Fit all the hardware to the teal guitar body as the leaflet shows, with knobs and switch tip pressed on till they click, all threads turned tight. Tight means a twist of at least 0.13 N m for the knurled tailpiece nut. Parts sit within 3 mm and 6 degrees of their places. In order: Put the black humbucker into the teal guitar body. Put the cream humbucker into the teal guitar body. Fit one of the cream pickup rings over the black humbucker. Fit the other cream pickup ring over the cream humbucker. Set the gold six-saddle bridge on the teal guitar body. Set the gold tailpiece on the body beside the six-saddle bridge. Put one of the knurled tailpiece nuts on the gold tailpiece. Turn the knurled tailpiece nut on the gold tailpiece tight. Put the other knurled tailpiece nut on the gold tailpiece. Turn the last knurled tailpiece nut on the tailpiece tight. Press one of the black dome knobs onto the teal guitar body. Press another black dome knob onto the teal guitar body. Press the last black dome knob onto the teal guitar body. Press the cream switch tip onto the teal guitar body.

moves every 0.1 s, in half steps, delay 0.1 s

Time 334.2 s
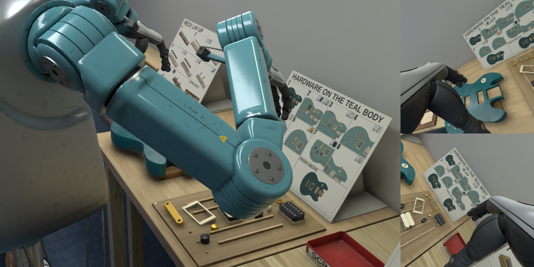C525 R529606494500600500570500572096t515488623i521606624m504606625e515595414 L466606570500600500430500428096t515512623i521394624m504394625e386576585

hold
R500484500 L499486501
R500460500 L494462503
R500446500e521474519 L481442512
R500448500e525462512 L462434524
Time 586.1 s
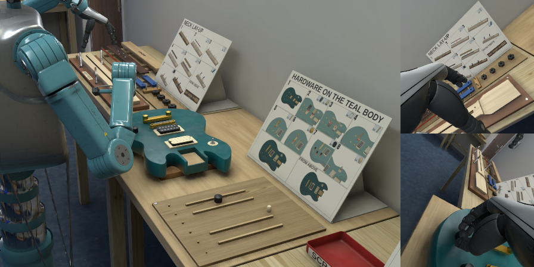C525 R439670641501600501490499599016t515531624i524561625m505562626e441661558 L408630730500600500415500448096t515512623i521394624m504394625e323611739

R500498500t500499499i500502499m500502499
Rt500494500i500506500m500506500
Rt500493500i500508500m501506500
Rt500495501i500506501m501504501
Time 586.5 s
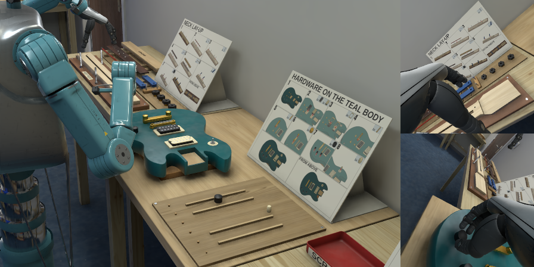C525 R439670642501600501490499599023t515527624i524565625m505566625e441661558 L408630730500600500415500448096t515512623i521394624m504394625e323611739

Rt500498500m501501500
hold
Rt500501500
R500500500i499499500
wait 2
R504476496500502500500t500498500i500503500m500503500
R511454489500506500500i500503500
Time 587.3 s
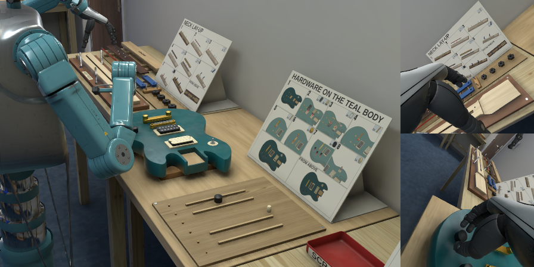C525 R439669641501600501490499599029t515525624i524569625m506569625e442661559 L408630730500600500415500448096t515512623i521394624m504394625e323611739

R534462464500518500500
R556484434498530500500e500494442
R569498417498536500500e491494418
R571500415500536500500e486488413
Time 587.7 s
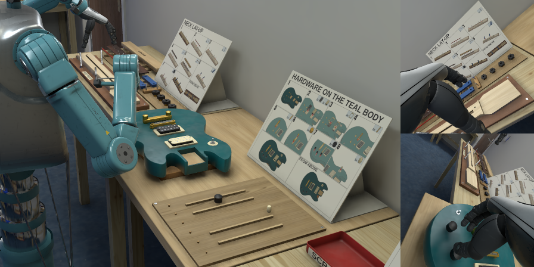C525 R447663631501600501506499600034t515523624i524571625m506572625e443659549 L408630730500600500415500448096t515512623i521394624m504394625e323611739

R573500417500536500500e484484413
R573500417500536500500e480480417
R573502415498538500500e477478425
R573502415498538500500e474480434
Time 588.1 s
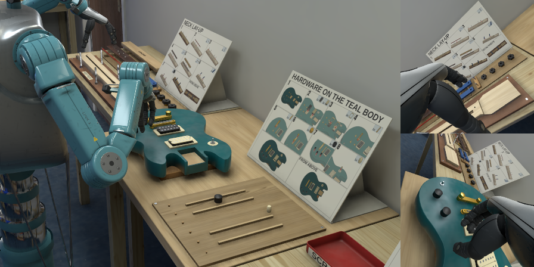C525 R462663613501600501532499595034t515523624i524571625m506572625e438655531 L408630730500600500415500448096t515512623i521394624m504394625e323611739

R573500417500536500500e472482444
R573500417500536500500e473484454
R573500417498538500500e476486464
R573502417498538500500e478490471
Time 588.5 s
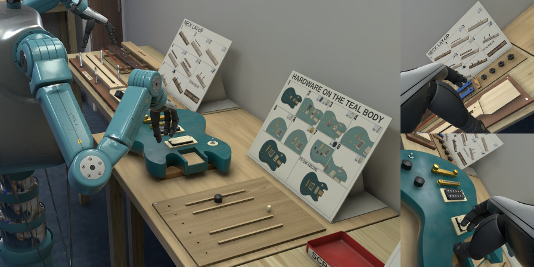C525 R477663595500600501557499582034t515523624i524571625m506572625e432651521 L408630730500600500415500448096t515512623i521394624m504394625e323611739

R573502417498536498500e483492479
R573502415498536498500
R573500415498538500500
R573500417498538500500
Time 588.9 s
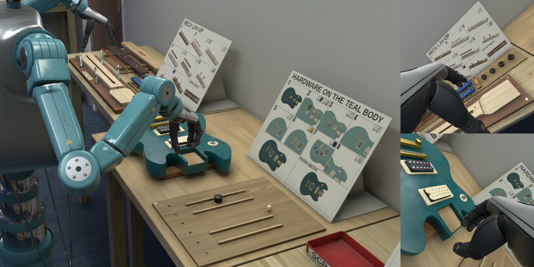C525 R492663576500600501577499564034t515523624i524571625m506572625e429650517 L408630730500600500415500448096t515512623i521394624m504394625e323611739

R571508417498536500500
R569516421500536498500
R558534434500534498500
R543550451498530500500
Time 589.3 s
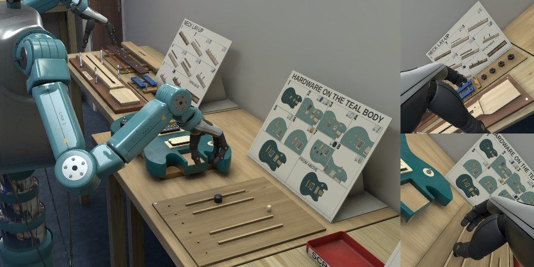C525 R507665559500600501591500541034t515523624i524571625m506572625e429649516 L408630730500600500415500448096t515512623i521394624m504394625e323611739

R522556472498520500500
R509548491498512498500
R500528500
hold
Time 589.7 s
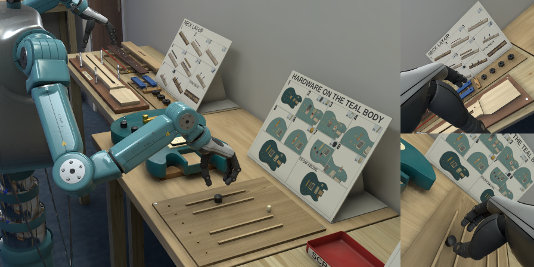C525 R511675553500600500596500528034t515523624i524571625m506572625e426652518 L408630730500600500415500448096t515512623i521394624m504394625e323611739

R500502500
hold
R500504500
R502520500
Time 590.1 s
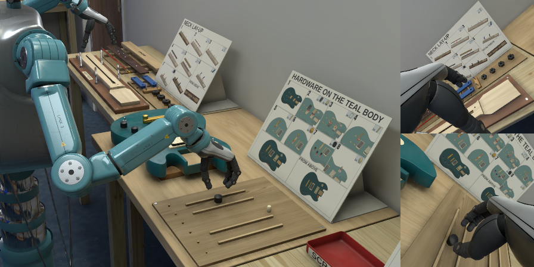C525 R511676553500600500596500528034t515523624i524571625m506572625e426652518 L408630730500600500415500448096t515512623i521394624m504394625e323611739

R502538500502502502500
R502544500
R500536500500500500500
R500522500
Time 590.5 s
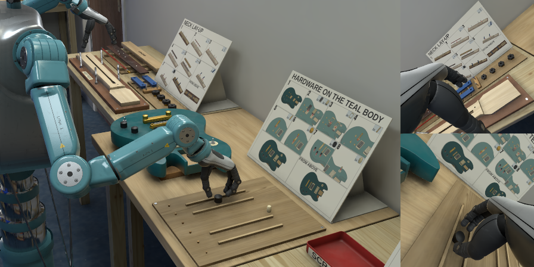C525 R511684553499600500596500528034t515523624i524571625m506572625e424654520 L408630730500600500415500448096t515512623i521394624m504394625e323611739

R500508500
hold
hold
Rt501506500i500495500m500495500
hold
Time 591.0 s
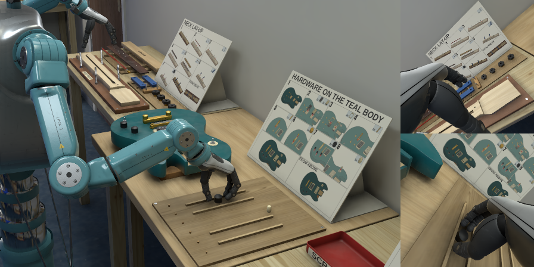C525 R511685553500600500596500528032t515524624i524571625m506571625e424654520 L408630730500600500415500448096t515512623i521394624m504394625e323611739

Ri500495500
Rt500504500i500495500m500495500
Rt500504500i500495500
Ri500495500m500495500
